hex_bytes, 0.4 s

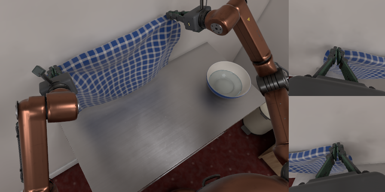R 120 617 743, -57 47 68, 77 1 64, 3. L -322 617 444, -42 47 78, 88 0 48, 2. Camera 1088, 1 88 48, 100 -1 0

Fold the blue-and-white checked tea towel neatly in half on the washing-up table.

44F7AC6E580678C814F5E45883E6DE7F67967E9F5F
